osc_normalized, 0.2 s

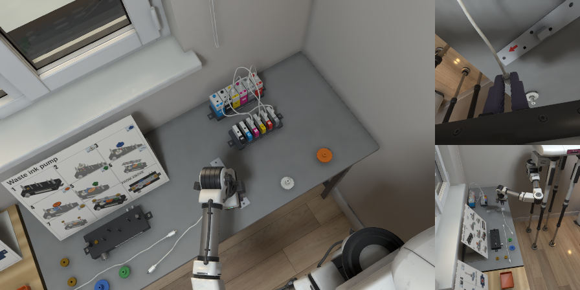R 577 124 93, -10 -25 -96, 92 -38 0, 11. Base. Camera 309 246 1245, 37 -12 -92, -49 -87 -8

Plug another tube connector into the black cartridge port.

[0.106, -0.049, 0.101, 0.160, -0.070, -0.163, 1.00, 0.000, 0.000, 0.000]
